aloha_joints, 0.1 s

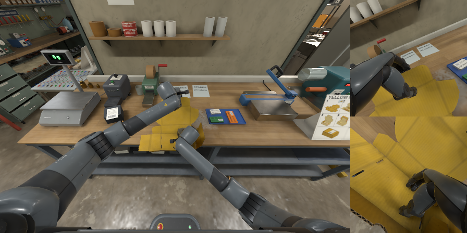R joints 15 13 -41 94 -2 -68 41, 547 -40 880, -4 0 -100, 99 14 -4, 56, tips 17 11 124, 27 84 125, 6 83 124, -16 83 121. L joints 53 22 -51 79 23 -58 69, 719 -31 1072, 15 -31 -94, -99 -4 -15, 40, tips 17 -18 123, 26 -75 125, 6 -75 125, -15 -75 121. Torso joints 779. Base. Head 0 46. Camera 127 0 1536, 70 0 -72, 0 -100 0
[0.929, 0.385, -0.882, 1.371, 0.395, -1.021, 1.202, 0.42, 0.017, -0.018, 0.123, 0.026, -0.075, 0.125, 0.006, -0.075, 0.125, -0.015, -0.075, 0.121, 0.256, 0.231, -0.719, 1.636, -0.040, -1.183, 0.713, 0.58, 0.017, 0.011, 0.124, 0.027, 0.084, 0.125, 0.006, 0.083, 0.124, -0.016, 0.083, 0.121, 0.779, 0.000, 0.000, 0.000, 0.001, 0.800]

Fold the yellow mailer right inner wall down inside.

[0.936, 0.381, -0.883, 1.355, 0.401, -1.014, 1.197, 0.32, 0.017, -0.023, 0.123, 0.026, -0.070, 0.125, 0.006, -0.070, 0.125, -0.014, -0.069, 0.120, 0.269, 0.224, -0.721, 1.592, -0.002, -1.196, 0.697, 0.57, 0.017, 0.011, 0.124, 0.026, 0.073, 0.124, 0.006, 0.093, 0.126, -0.016, 0.083, 0.121, 0.778, 0.000, 0.000, 0.000, 0.001, 0.800]
